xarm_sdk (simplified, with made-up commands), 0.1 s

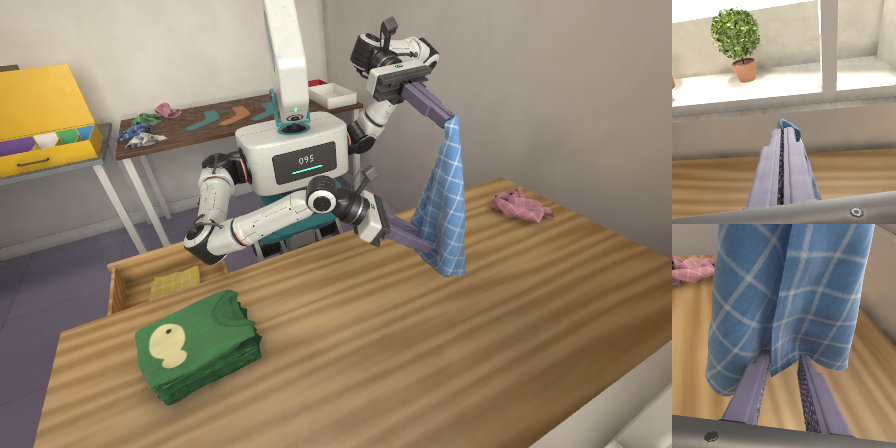R 575 102 973, 34 77 -55, 91 -41 0, 32. L 555 138 1238, 93 10 -34, 10 -99 0, 2. Base. Camera 1015 -308 1450, -74 33 -59, 45 89 -6
right.set_servo_cartesian([575.4, 101.8, 973.1, 180.0, -57.0, 65.9])
right.set_gripper_position(214)
left.set_servo_cartesian([555.4, 138.0, 1237.8, -179.4, -70.0, 5.3])
left.set_gripper_position(11)
base.move(0.0, 0.0, 0.0)

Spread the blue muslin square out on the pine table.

right.set_servo_cartesian([575.2, 101.6, 973.4, 180.0, -57.0, 65.9])
left.set_servo_cartesian([555.4, 138.0, 1237.8, -179.4, -70.0, 5.2])
left.set_gripper_position(0)
